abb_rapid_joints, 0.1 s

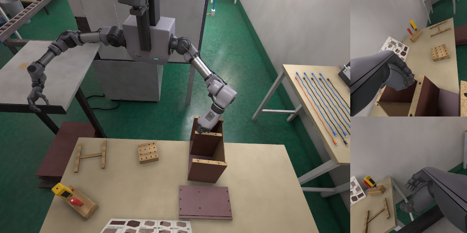R joints -11 82 76 152 -34 -8, 500 -577 985, 41 77 -50, 88 -47 0, 42, tips 15 18 125, 23 76 126, 5 76 125, -13 76 122, -34 76 109. L joints 35 50 107 74 -99 -15, 516 418 1090, 0 0 -100, -77 63 0, 0, tips 15 -41 124, 21 -53 125, 5 -55 125, -12 -43 56, -28 -41 51. Torso joints 431. Base. Camera 1047 360 1855, -60 -10 -79, -20 98 3
T_ROB_R: MoveAbsJ [-11.5,81.7,76.5,152.4,-34.4,-8.1], vmax, fine, tool0;
T_ROB_R: g_MoveTo 42.3;
T_ROB_R: Set_thumb [14.8,18.4,124.6];
T_ROB_R: Set_index [23.1,75.8,125.9];
T_ROB_R: Set_middle [5.0,75.5,125.4];
T_ROB_R: Set_ring [-13.3,75.7,122.0];
T_ROB_R: Set_little [-34.2,76.4,109.4];
T_ROB_L: MoveAbsJ [34.5,50.3,107.3,74.5,-98.9,-14.9], vmax, fine, tool0;
T_ROB_L: g_MoveTo 0.0;
T_ROB_L: Set_thumb [14.7,-40.7,123.7];
T_ROB_L: Set_index [20.9,-52.6,125.0];
T_ROB_L: Set_middle [5.0,-54.8,124.8];
T_ROB_L: Set_ring [-11.8,-43.0,55.8];
T_ROB_L: Set_little [-27.8,-40.6,50.9];
Set_torso [431.4];
Set_base [0.0,0.0,0.0];

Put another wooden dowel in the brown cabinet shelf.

T_ROB_R: MoveAbsJ [-11.6,81.8,76.6,152.6,-34.3,-8.3], vmax, fine, tool0;
T_ROB_R: g_MoveTo 42.4;
T_ROB_R: Set_thumb [14.9,18.3,124.2];
T_ROB_R: Set_index [23.2,75.8,125.9];
T_ROB_R: Set_middle [5.0,75.4,125.4];
T_ROB_R: Set_ring [-13.5,75.5,122.0];
T_ROB_R: Set_little [-34.6,76.4,109.5];
T_ROB_L: MoveAbsJ [33.4,50.6,107.4,74.6,-97.8,-15.2], vmax, fine, tool0;
T_ROB_L: Set_thumb [15.0,-48.5,120.9];
T_ROB_L: Set_index [21.0,-49.0,123.7];
T_ROB_L: Set_middle [5.0,-49.1,122.1];
T_ROB_L: Set_ring [-11.6,-42.4,56.1];
T_ROB_L: Set_little [-27.7,-40.7,50.9];
